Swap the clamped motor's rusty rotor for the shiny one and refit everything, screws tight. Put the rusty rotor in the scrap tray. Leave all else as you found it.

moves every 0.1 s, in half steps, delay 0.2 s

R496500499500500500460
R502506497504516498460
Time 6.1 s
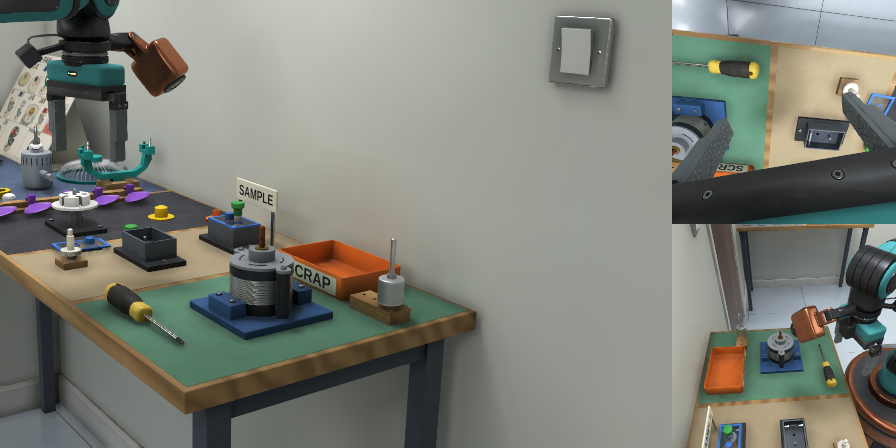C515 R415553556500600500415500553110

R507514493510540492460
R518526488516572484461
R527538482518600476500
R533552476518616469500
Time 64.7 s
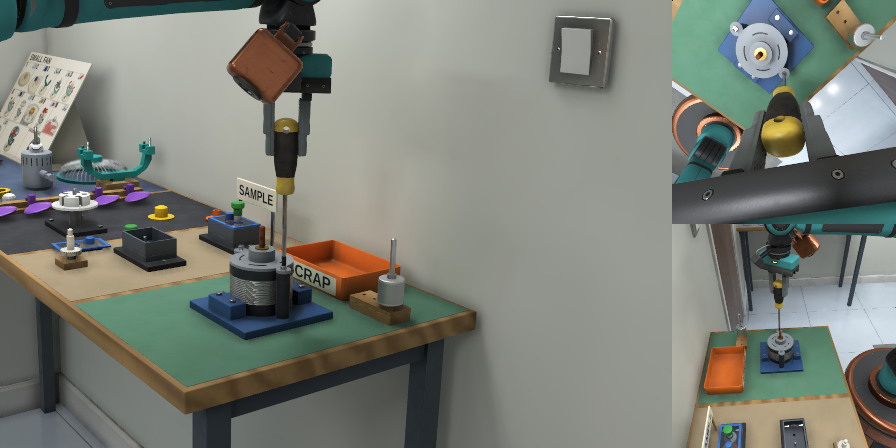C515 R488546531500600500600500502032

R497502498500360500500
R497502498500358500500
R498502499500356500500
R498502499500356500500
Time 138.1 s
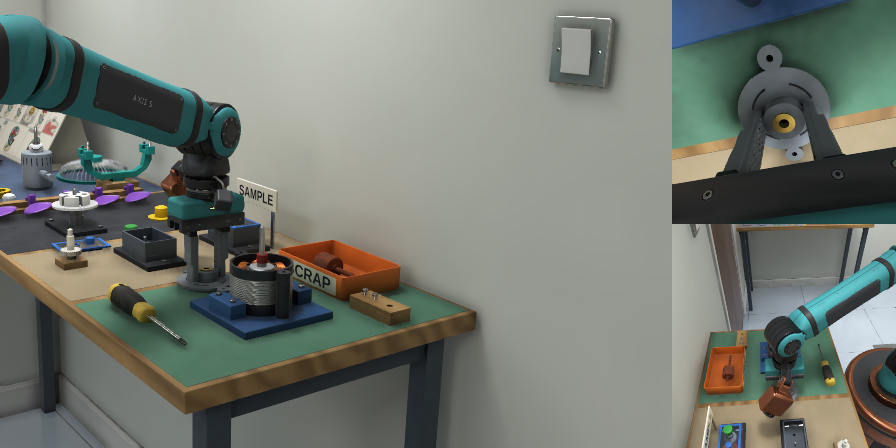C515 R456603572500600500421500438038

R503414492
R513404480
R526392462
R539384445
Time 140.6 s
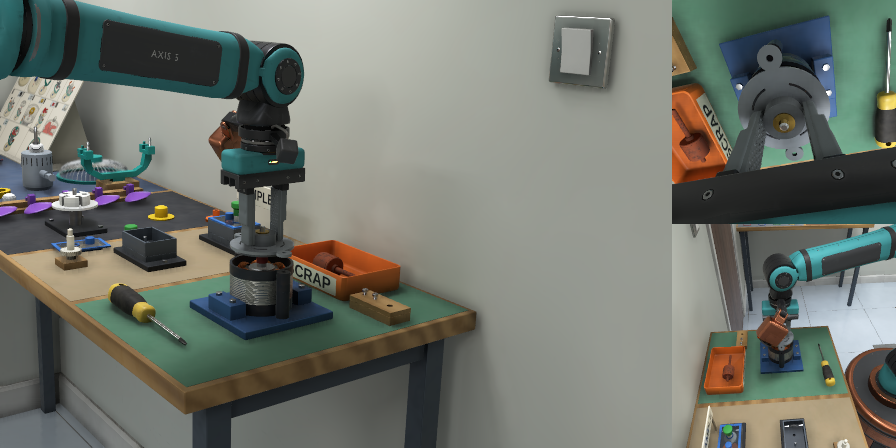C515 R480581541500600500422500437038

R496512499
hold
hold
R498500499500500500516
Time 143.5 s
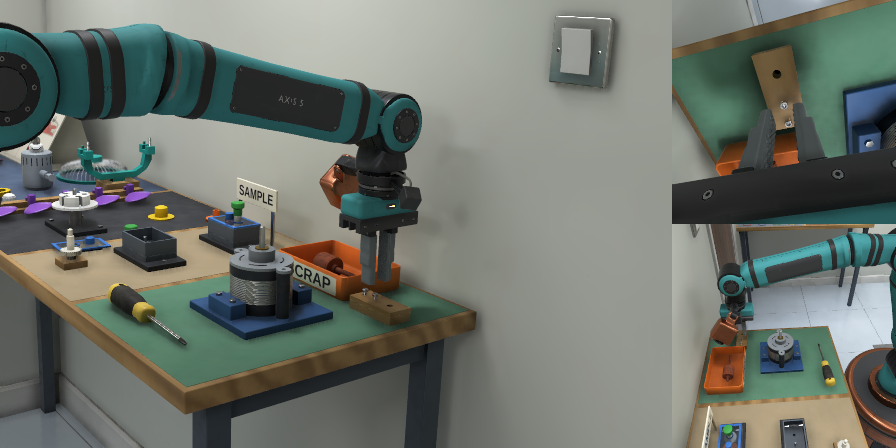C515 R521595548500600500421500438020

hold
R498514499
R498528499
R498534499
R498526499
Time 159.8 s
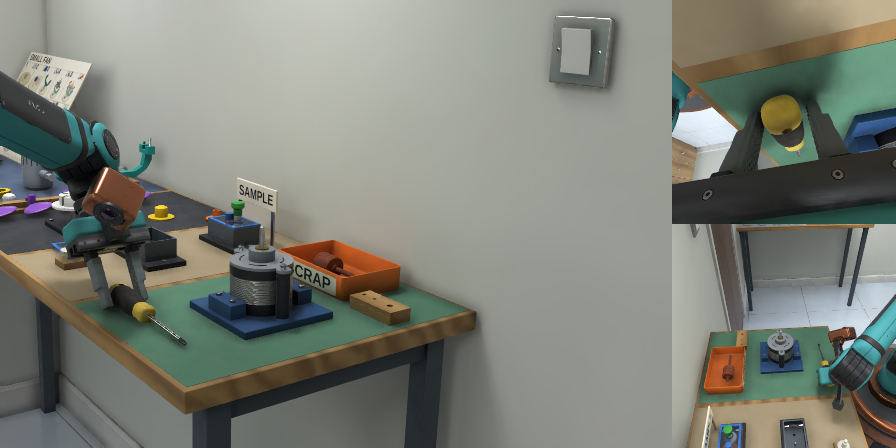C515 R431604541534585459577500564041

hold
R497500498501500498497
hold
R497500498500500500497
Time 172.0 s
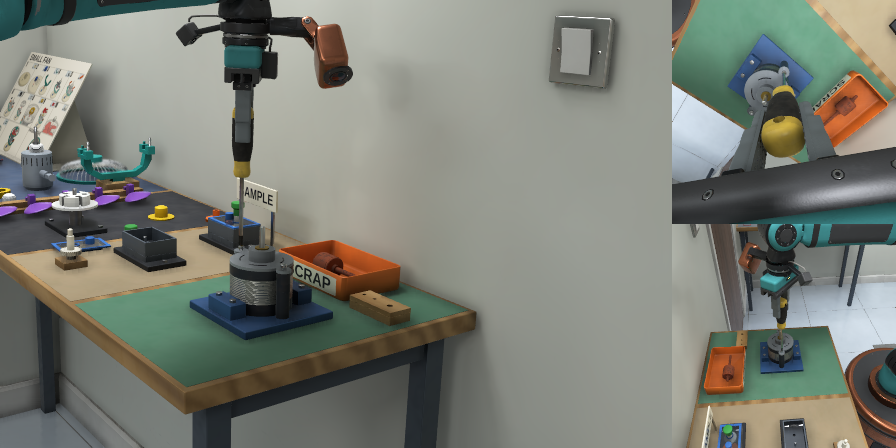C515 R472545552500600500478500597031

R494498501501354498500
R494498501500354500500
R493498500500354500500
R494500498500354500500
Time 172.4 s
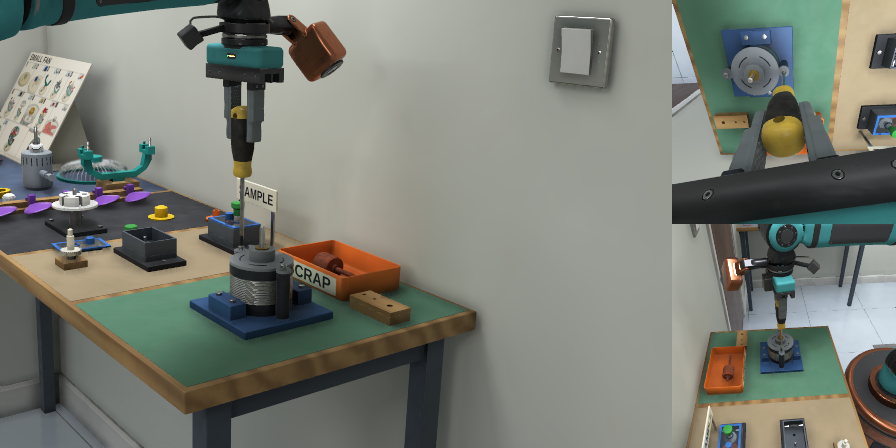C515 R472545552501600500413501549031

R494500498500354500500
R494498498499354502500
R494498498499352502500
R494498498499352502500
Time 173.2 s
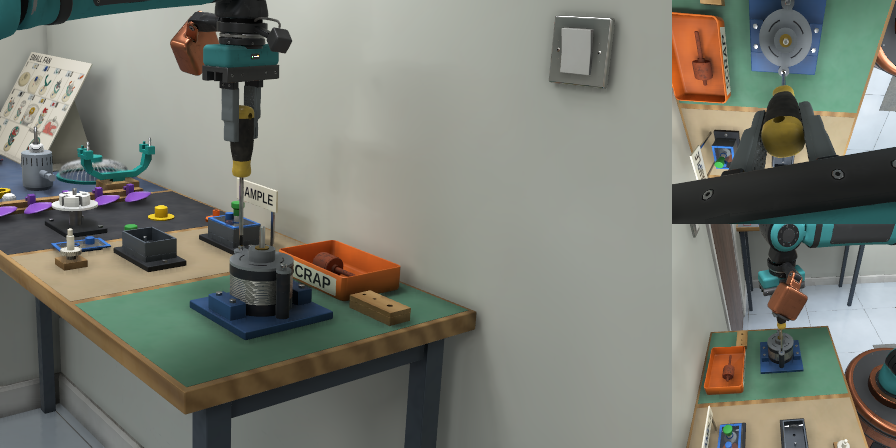C515 R471545552500600501461501408031

R497508498498450499500
R497504501500536500500
R497502501500606500500
R498502503500634500500
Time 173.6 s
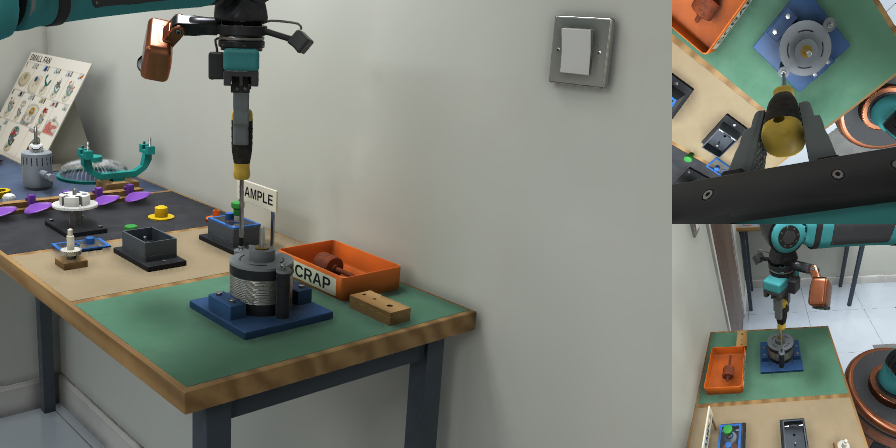C515 R471546552501600500502500400031

R499502502500642500500
R497502501500644500500
R497502501500644500500
R497502501501644498500
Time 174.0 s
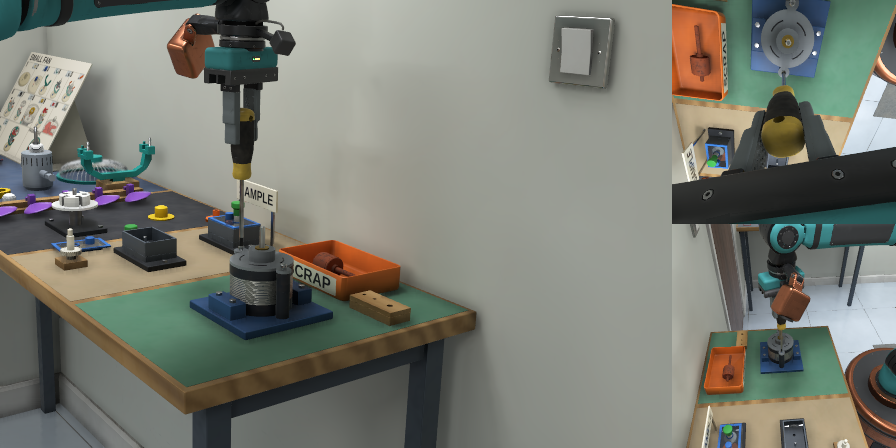C515 R471546552500600500432500427031

R499502502500642500500
R500502500500642500500
R500502500500642500500
R498502499501644498500
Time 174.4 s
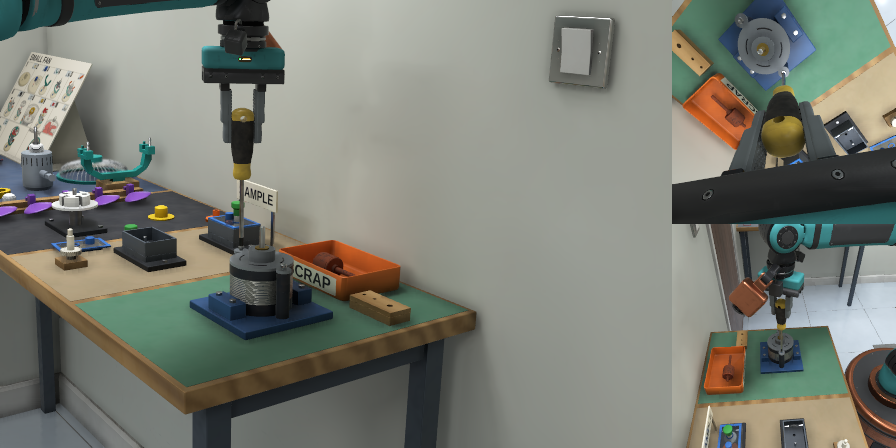C515 R471546553500600500400500499031

R498502499501644498500
R499502497501642498500
R499502497500642500500
R499502497500640500500
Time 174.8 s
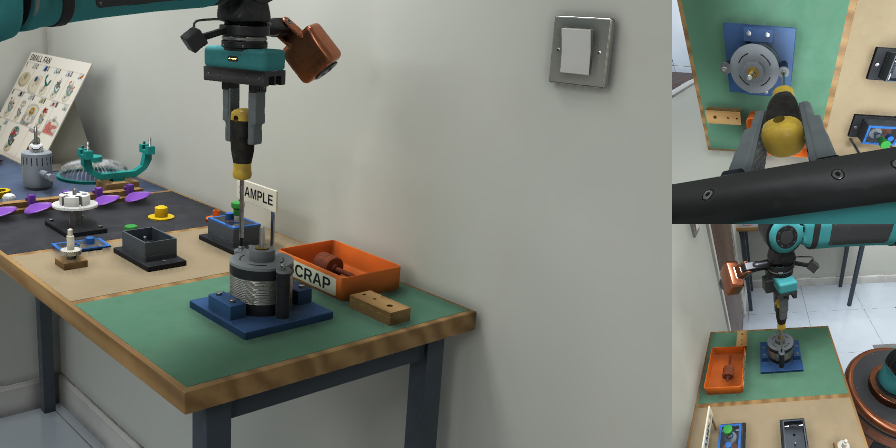C515 R472546552500600500431500572031

R497502498500642500500
R497502498500640500500
R495502497500642500500
R497502498500642500500
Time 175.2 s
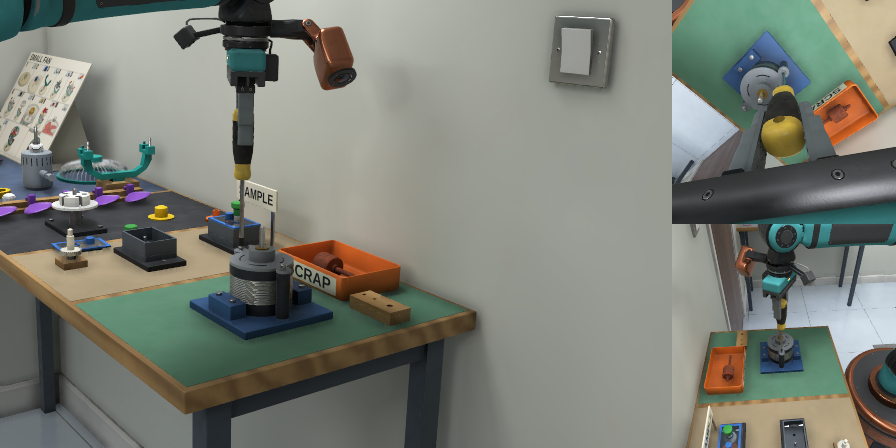C515 R472546552500600500504500600031

R495502497500642500500
R497502498500640500500
R494502498500640500500
R494502498500638500500
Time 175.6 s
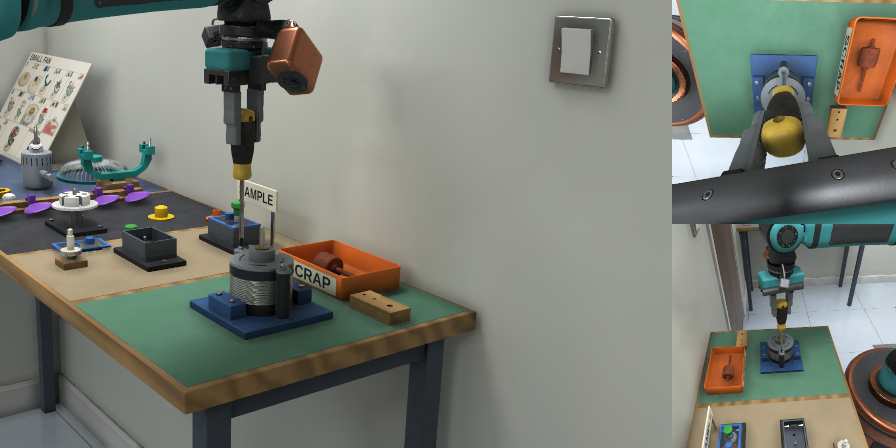C515 R472546551500600500575500566031

R496502499500606500500
R497502498500562500500
R498502499
hold
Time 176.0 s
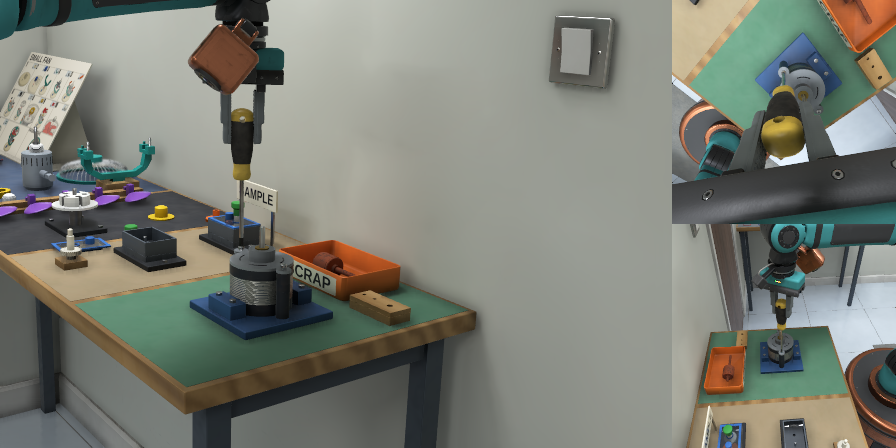C515 R471546551500600500600500508031

hold
hold
R496498499500492500500
R498494499500480500500
R498492499500444500500
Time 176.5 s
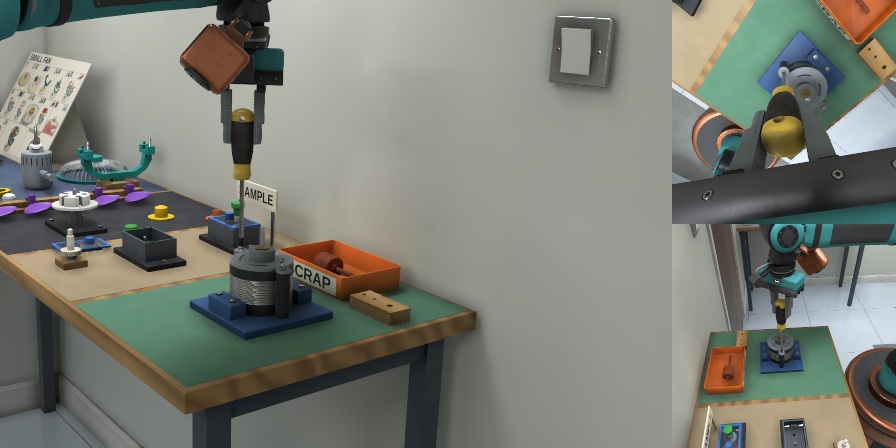C515 R471546551500600500600500505031

R498494499500406500500
R497496501500374500500
R499498502499360497500
R499498502499356497500
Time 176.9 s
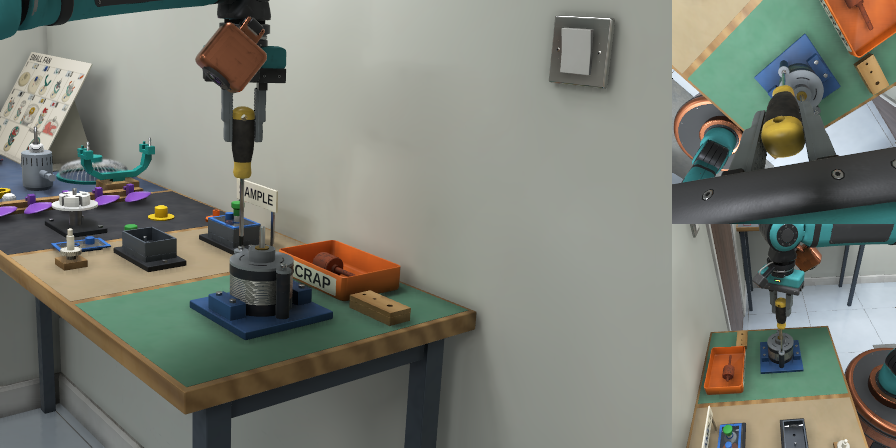C515 R472545551500600500592500538031

R499500502501354498500
R497500501500354500500
R498500503500354500500
R496498502500354500500
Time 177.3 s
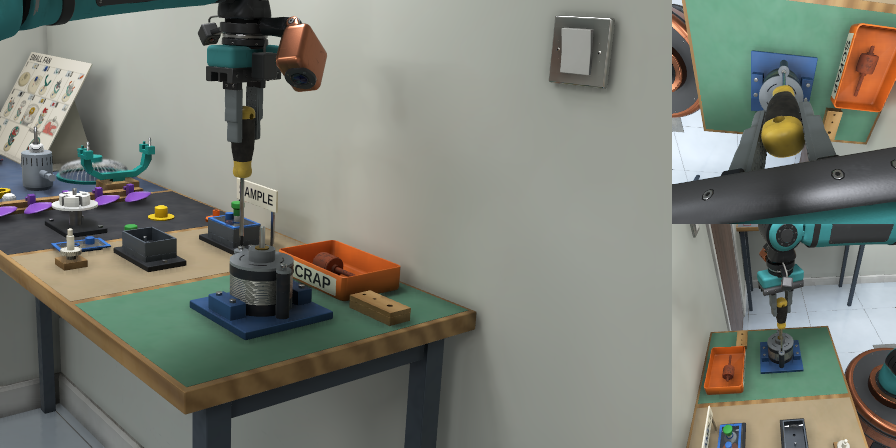C515 R472545552500600500535500594031

R496498502501354498500
R494498501501354498500
R494498501500354500500
R494500501500354500500
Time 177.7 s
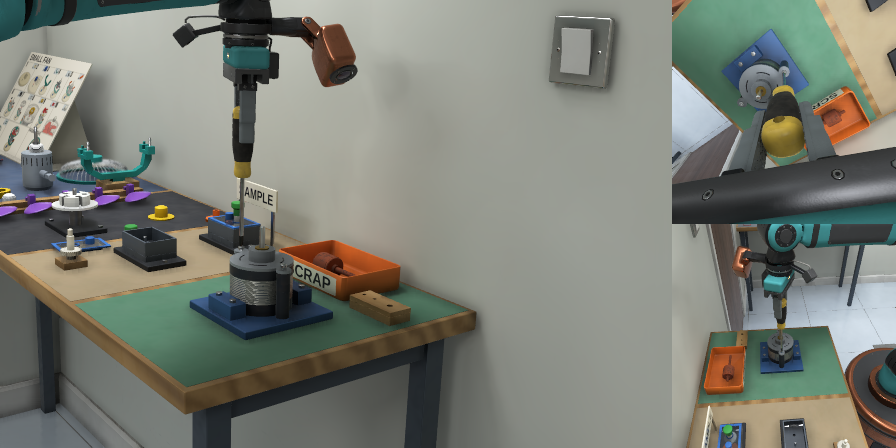C515 R472545552500600500454500589031

R494500501500354500500
R494500501500354500500
R494498498500354500500
R494500498499354502500
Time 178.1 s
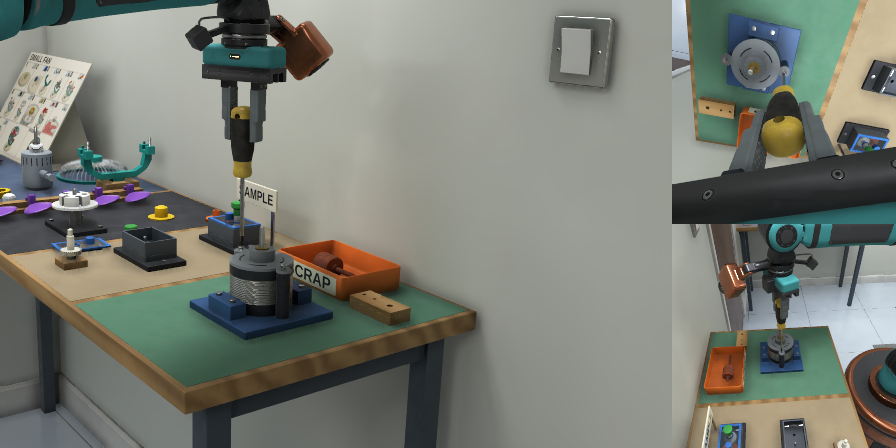C515 R472545553501600500403501526031

R494500498499354502500
R494500498499352502500
R495498497500352500500
R495498497500354500500
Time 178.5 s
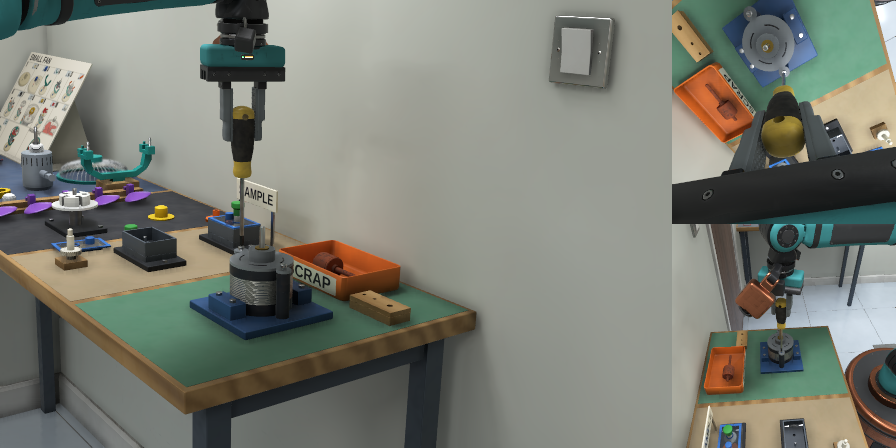C515 R471545552500600500416500445031

R495502497498356499500
R495508497498360499500
R497508498498422499500
R498504499500510500500
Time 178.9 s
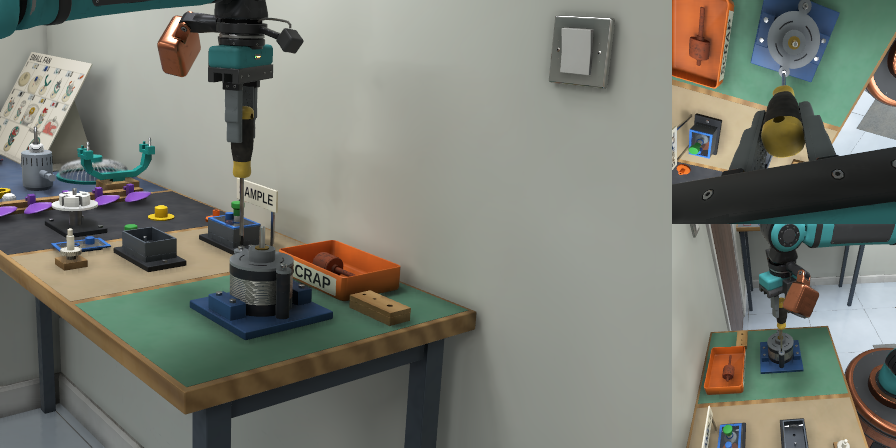C515 R471545552501600500484501401031

R499502502500590500500
R498502503500628500500
R496502502500640500500
R497502501500642500500
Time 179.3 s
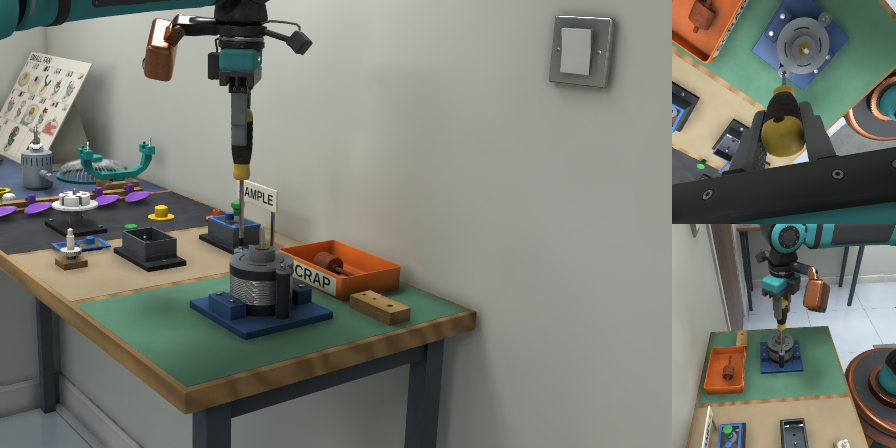C515 R471546552500600500481500402031

R497502501500644500500
R500502500500644500500
R500502500500644500500
R498502499500644500500
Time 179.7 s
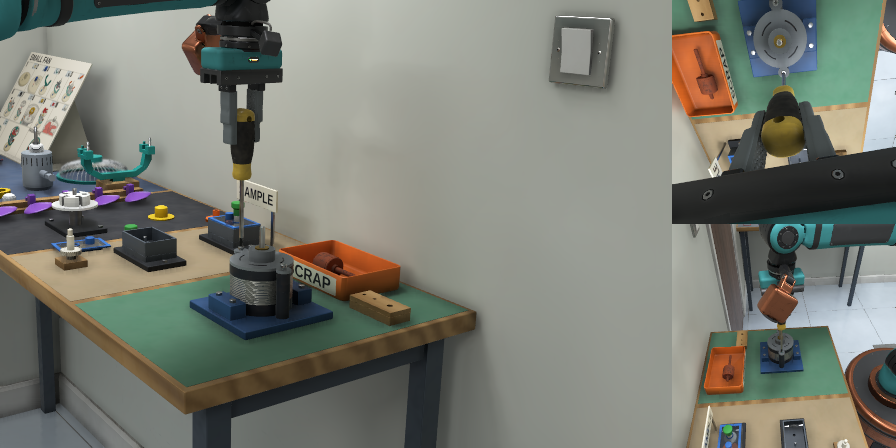C515 R471546552500600500416500445031

R498502499501644498500
R498502499501642498500
R498502499500642500500
R498502499500642500500
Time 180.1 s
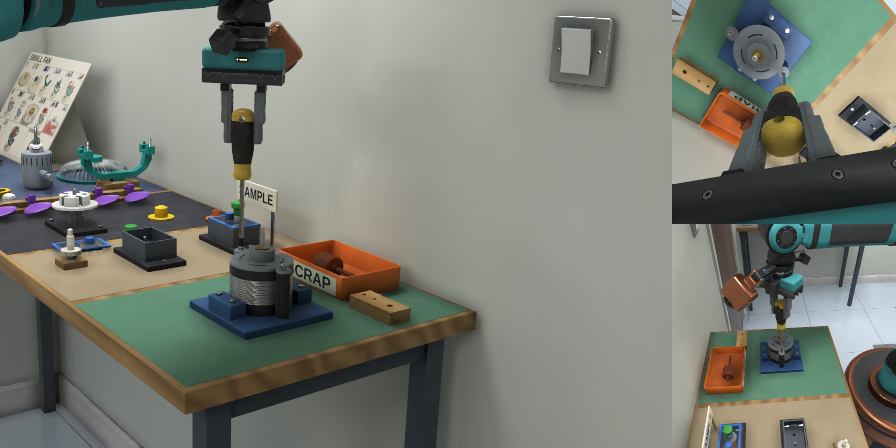C515 R472546552500600500403500523031

R498502499500642500500
R497502498500642500500
R497502498500642500500
R497502498500642500500
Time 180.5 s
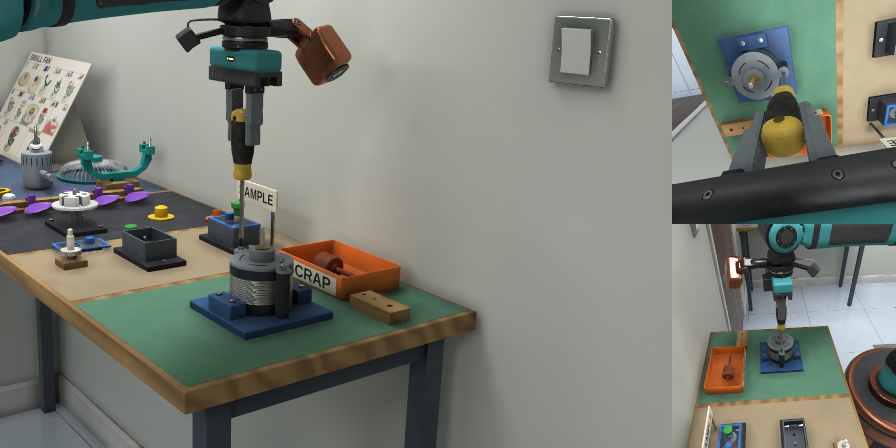C515 R472546552500600500450500587031

R497502498500640500500
R497502498500640500500
R497502498500640500500
R497502498500642500500
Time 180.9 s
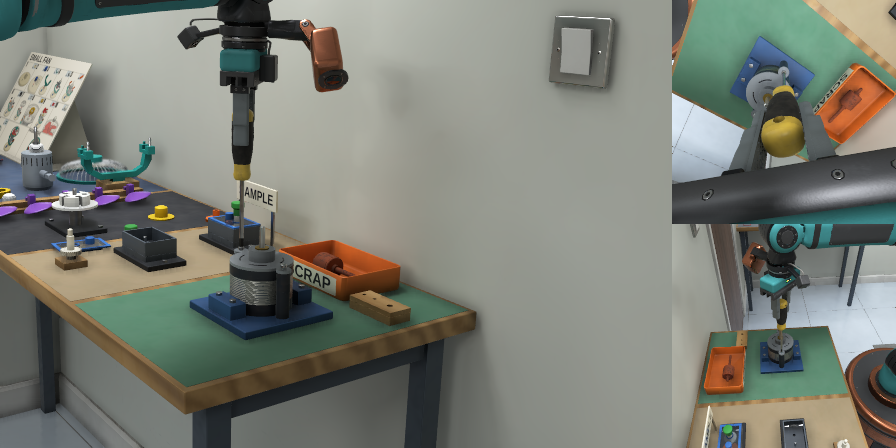C515 R472546552500600500528500596031

R497502498500642500500
R495502497500642500500
R497502498500618500500
R496502499500574500500
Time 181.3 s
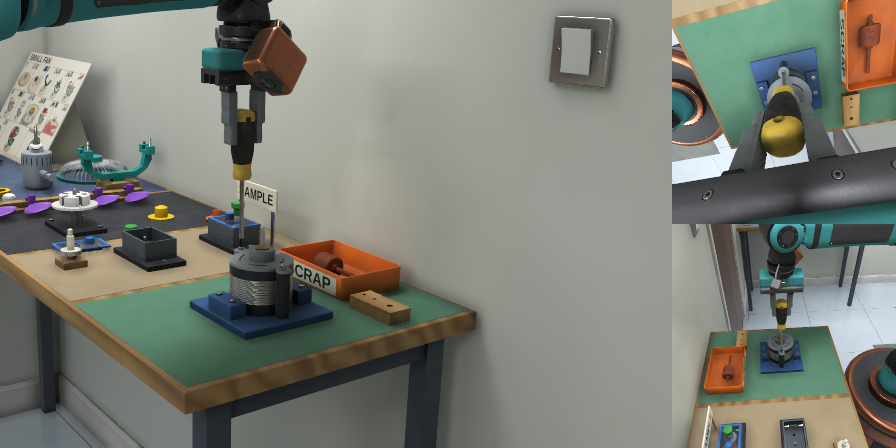C515 R472546551500600500589500546031

hold
hold
hold
hold
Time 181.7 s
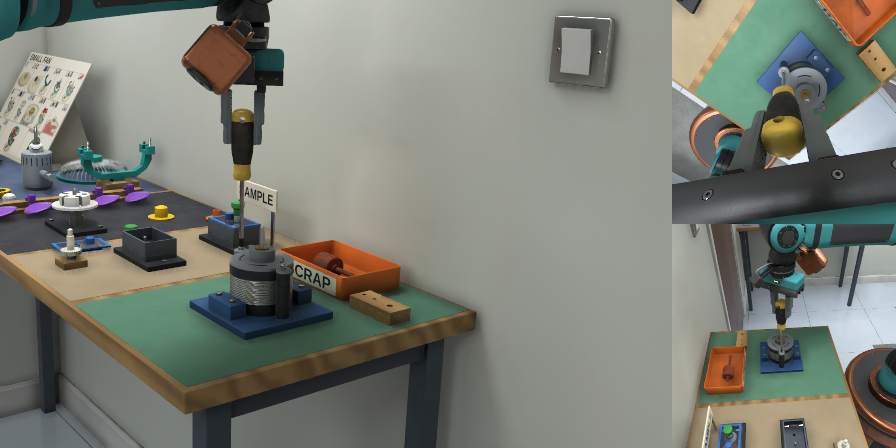C515 R471546551500600500600500506031

R497498498500494500500
R497494498500482500500
R498492499500444500500
R498492499500406500500
R500496500500374500500
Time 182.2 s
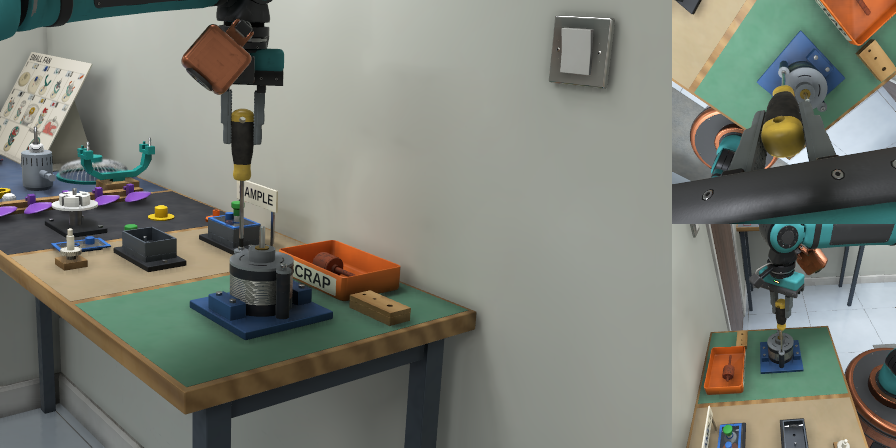C515 R471546551500600500599500510031

R499500502499360497500
R499500502499356497500
R498500503501354498500
R496498502500354500500
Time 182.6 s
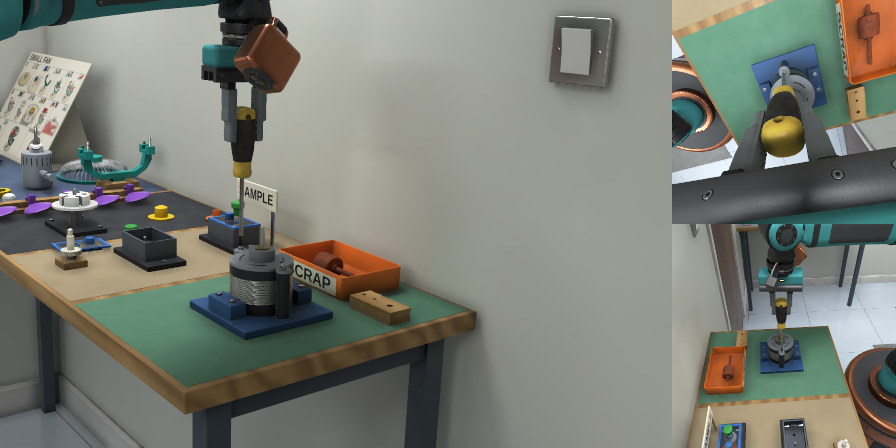C515 R472545552500600500570500571031

R498500503500354500500
R496498502500354500500
R496498502500354500500
R494498501500354500500
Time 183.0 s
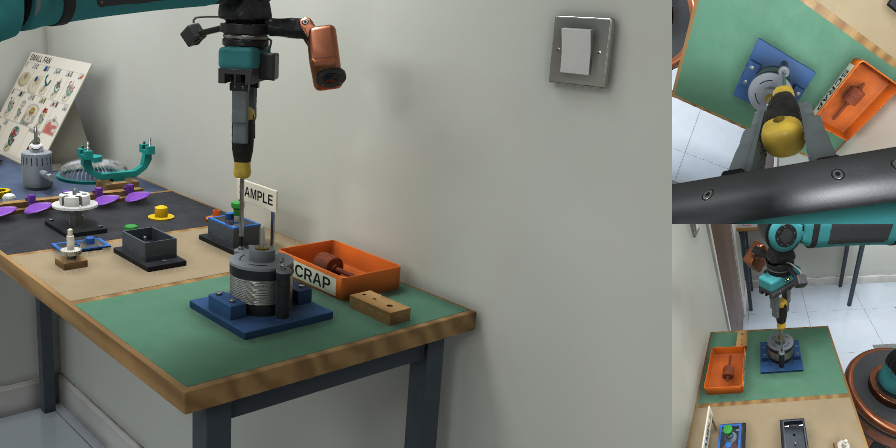C515 R472545552500600499494501600031

R494500501500354500500
R494500501500354500500
R494500501502354501500
R496498499502354501500
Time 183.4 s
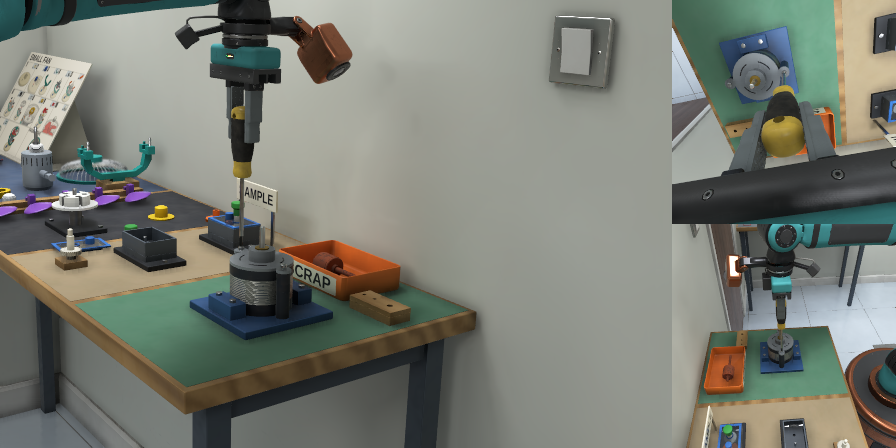C515 R472545552500600499422501563031

R494498498500354500500
R494498498500352500500
R494500498500352500500
R494500498499354502500
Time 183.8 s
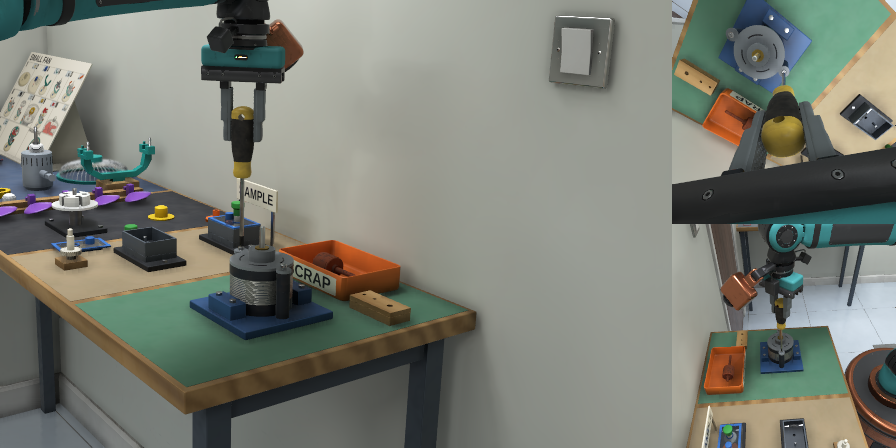C515 R471545552501600500401501484031

R495500497499354502500
R495500497497354501500
R495502497498356499500
R495506497498360499500
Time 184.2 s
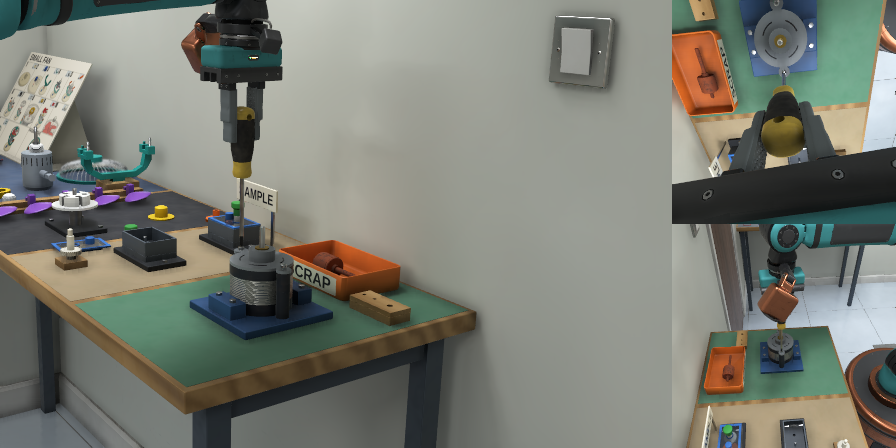C515 R471545552500600500446500416031

R497506498500424500500
R498504499500510500500
R499502502500590500500
R498502503500628500500
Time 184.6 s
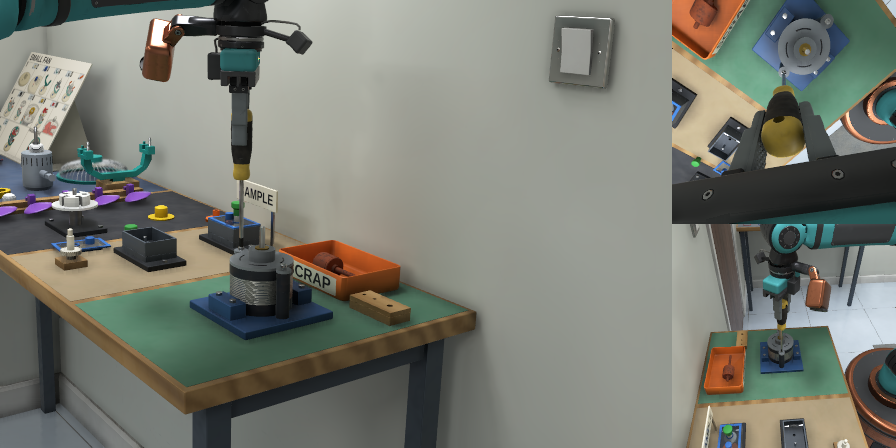C515 R471546552501600500509500400031

R497502501500640500500
R497502501501642498500
R497502501501642498500
R499502502500642500500
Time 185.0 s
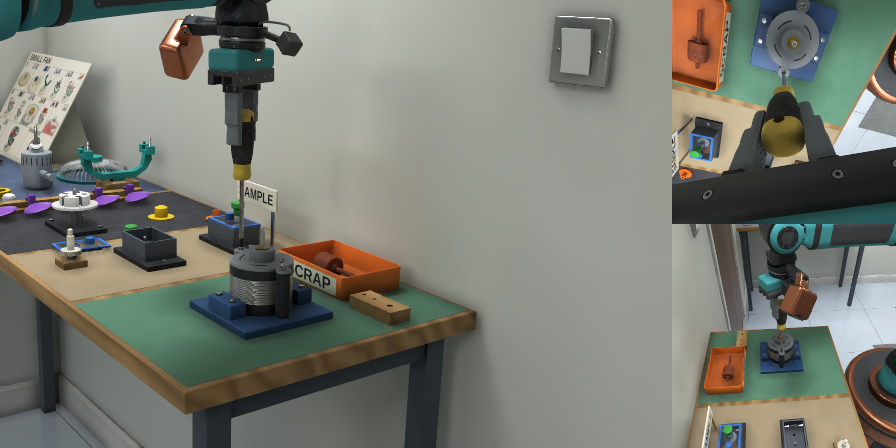C515 R471546552500600500444500417031

R500502500500642500500
R500502500500642500500
R498502499501644498500
R498502499501642498500
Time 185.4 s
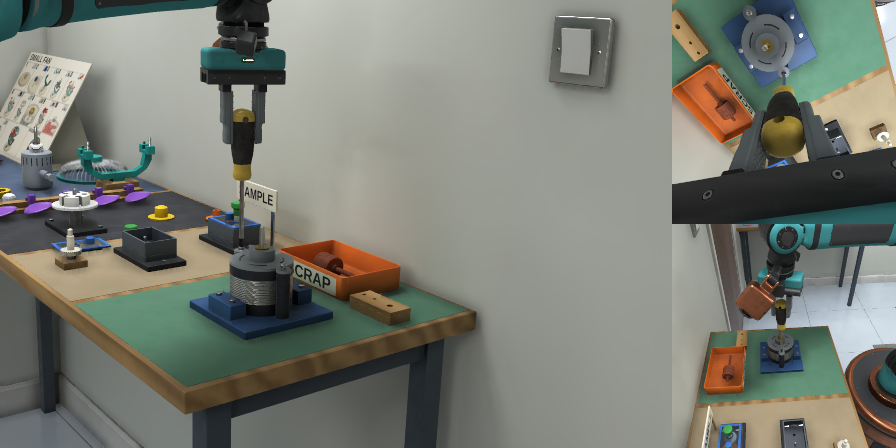C515 R471546553500600500402500483031

R498502499500642500500
R498502499500642500500
R498502499500642500500
R497502498500642500500
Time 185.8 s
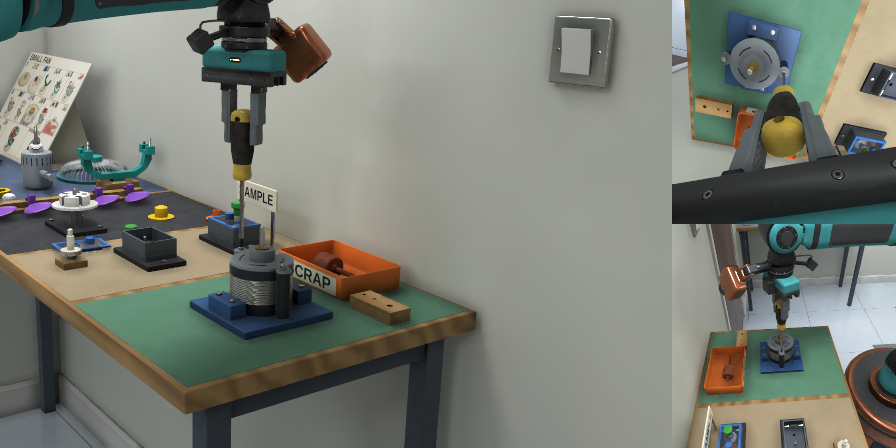C515 R472546552500600500420500560031

R498502496500640500500
R498502496500640500500
R497502498500640500500
R497502498500642500500
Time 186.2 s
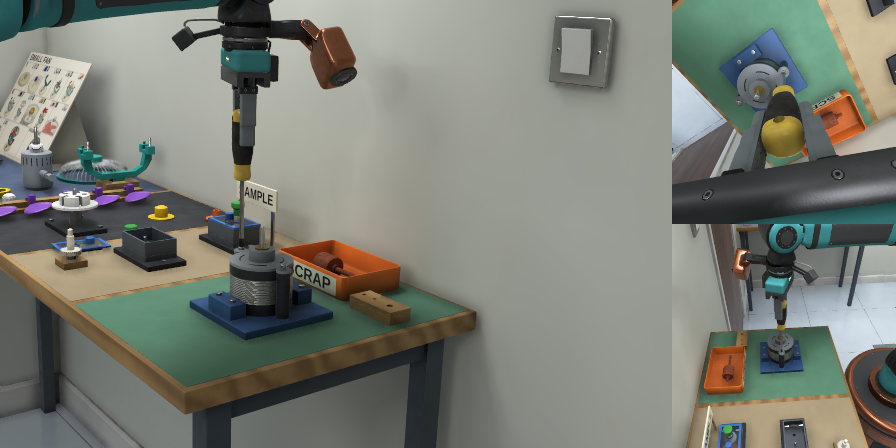C515 R472546552500600500488500599031

R497502498500642500500
R497502498500642500500
R495502497500642500500
R494502498500640500500
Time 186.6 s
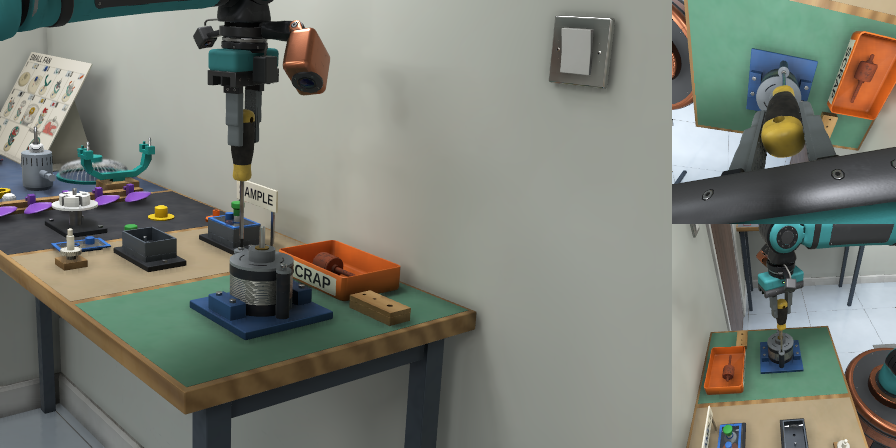C515 R472546552500600500563500577031

R494502498500616500500
R496502499500574500500
hold
hold
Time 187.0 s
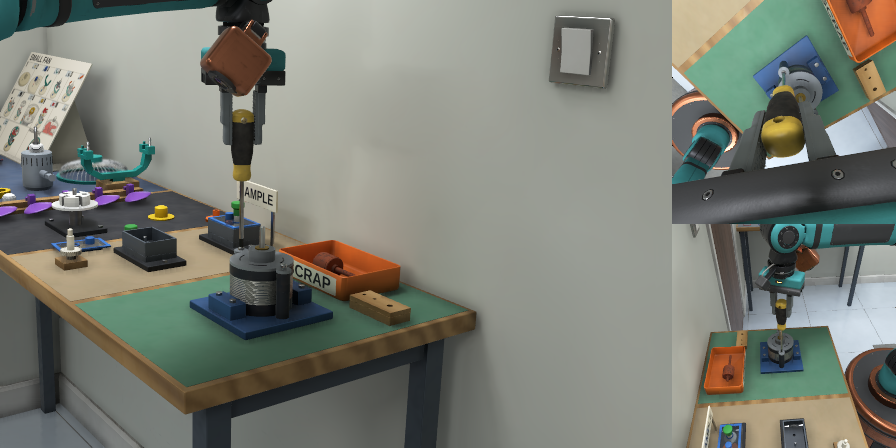C515 R471546551500600500599500514031

hold
hold
R498498499500494500500
R498494499500482500500
R498492499500444500500
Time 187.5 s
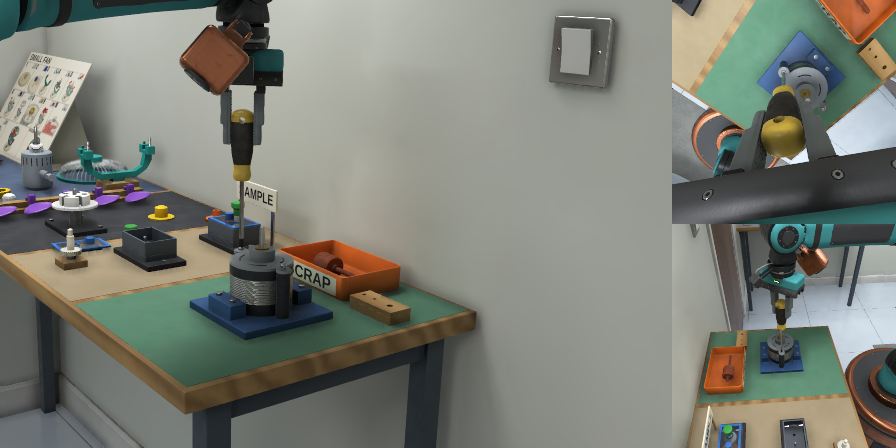C515 R471546551500600500600500505031

R498492499498404499500
R497496501499372497500
R499500502499360497500
R499500502501356498500
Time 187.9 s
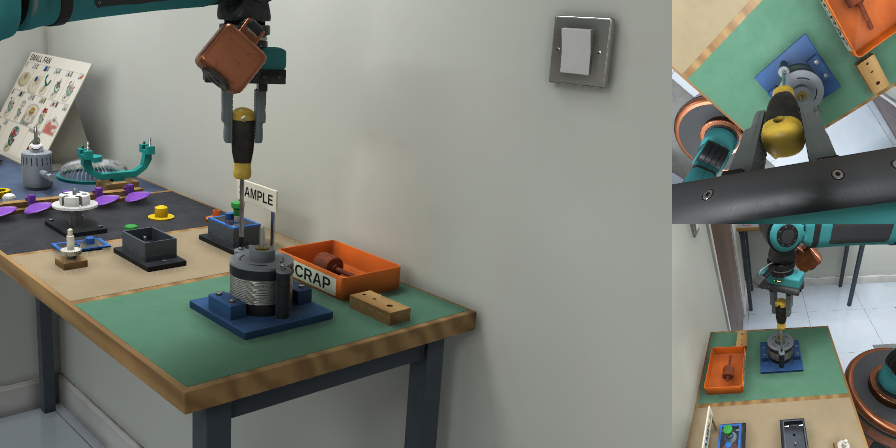C515 R472545551500600500592500538031

R499498502500356500500
R499498502500354500500
R496500502500354500500
R496500502500354500500
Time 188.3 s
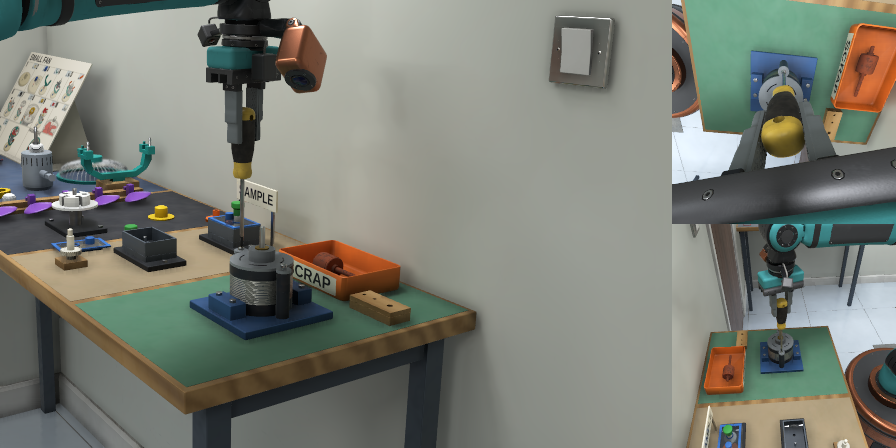C515 R472545552500600500535500594031

R496500502500354500500
R496498502500354500500
R494498501500354500500
R494498501500354500500
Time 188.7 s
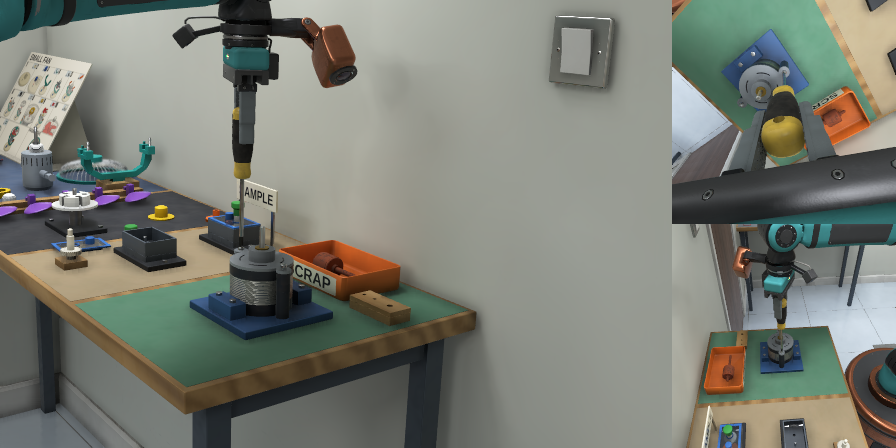C515 R472545552500600499454501589031

R493500500500352500500
R493500500500352500500
R493500500500354500500
R494498498500354500500
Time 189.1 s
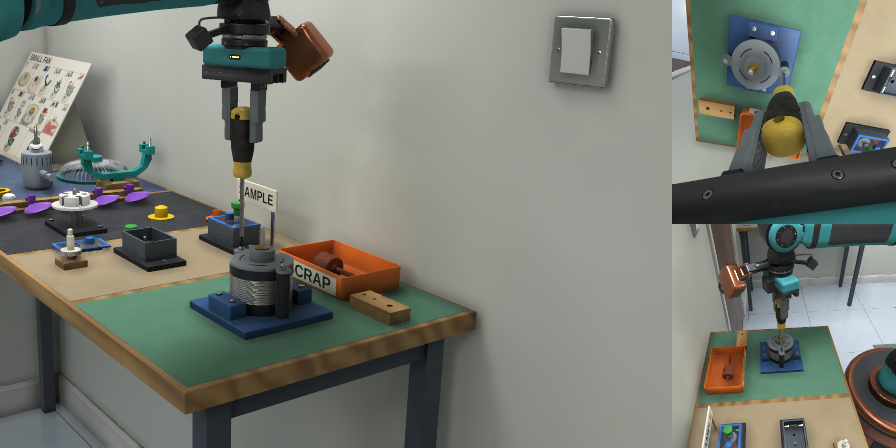C515 R472545552501600499403501525031

R494498498499354502500
R495498497499354502500
R495500497499354502500
R495500497500354500500
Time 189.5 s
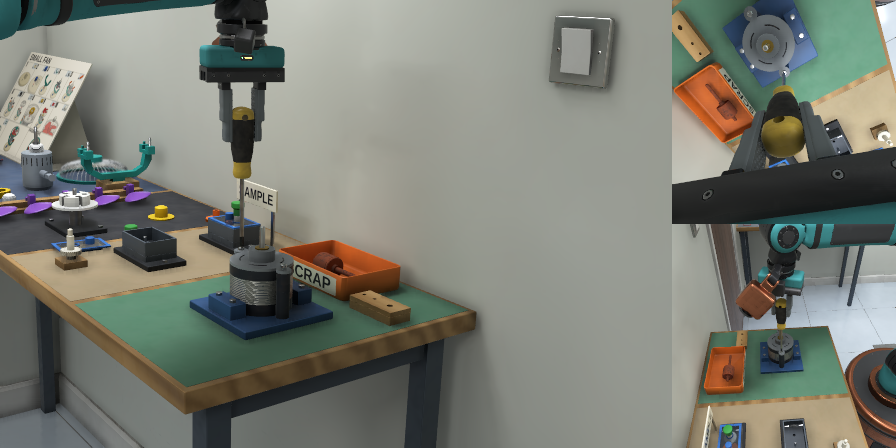C515 R471545552501600500416501445031

R495504497500356500500
R497506498498360499500
R497508498497422501500
R497504501500510500500
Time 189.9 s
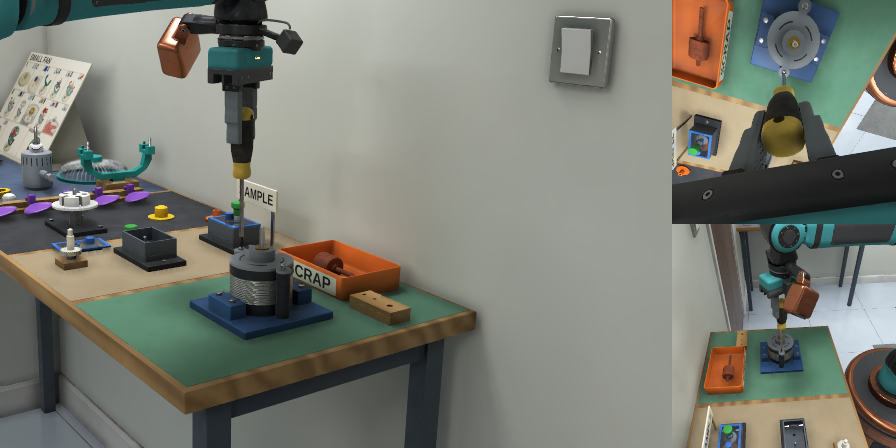C515 R471546552501600501484501401031

R497502501500590500500
R499502502500630500500
R499502502500640500500
R499502502500642500500
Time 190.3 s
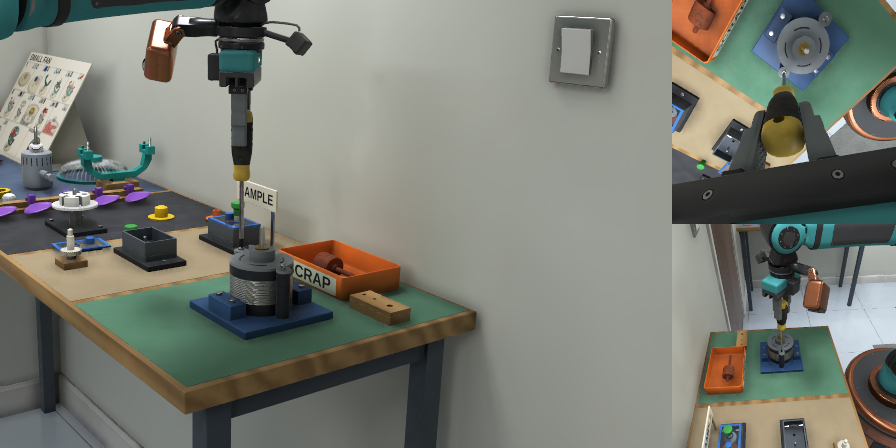C515 R471546552501600500490500400031

R497502501500644500500
R497502501501644498500
R497502501500644500500
R498502499500644500500
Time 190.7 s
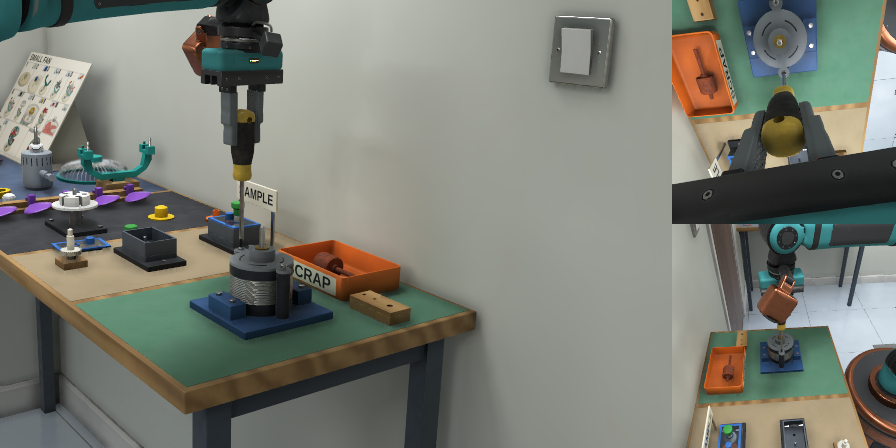C515 R471546552500600500416500445031

R500502500500642500500
R498502499500642500500
R498502499500642500500
R498502499500644500500
